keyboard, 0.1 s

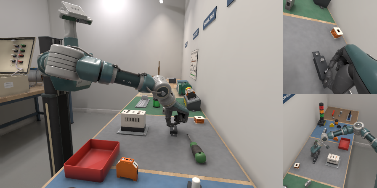R 147 274 656, 2 100 7, 82 -5 57, 0, tips 17 34 106, 19 55 108, 7 44 67, -10 42 60, -21 41 54. Base. Camera 302, 0 19 98, 100 0 0

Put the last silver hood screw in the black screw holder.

> f1
